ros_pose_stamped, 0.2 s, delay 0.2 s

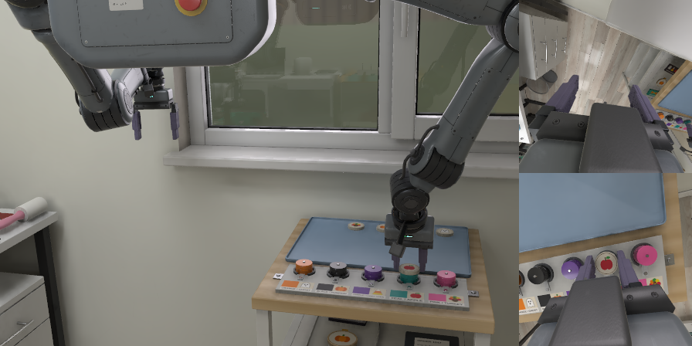R 264 -411 50, 42 -8 -90, -18 -98 0, 42. L 599 228 264, 0 0 -100, 0 -100 0, 94. Base. Camera -943 -260 586, 95 13 -27, 13 -99 -4
right_pose: {position: {x: 0.2644, y: -0.4109, z: 0.0496}, orientation: {x: 0.971, y: -0.088, z: 0.220, w: 0.020}}
right_gripper: {position: 0.0424}
left_pose: {position: {x: 0.5994, y: 0.2279, z: 0.2635}, orientation: {x: 1.000, y: 0.000, z: 0.000, w: 0.001}}
left_gripper: {position: 0.0940}
base: {forward: 0.0000, left: 0.0000, turn_left: 0.000}

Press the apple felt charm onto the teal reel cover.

right_pose: {position: {x: 0.2654, y: -0.4110, z: 0.0496}, orientation: {x: 0.972, y: -0.088, z: 0.218, w: 0.021}}
right_gripper: {position: 0.0574}
left_pose: {position: {x: 0.5993, y: 0.2290, z: 0.2639}, orientation: {x: 1.000, y: 0.000, z: 0.000, w: 0.000}}
base: {forward: 0.0000, left: -0.0001, turn_left: 0.000}
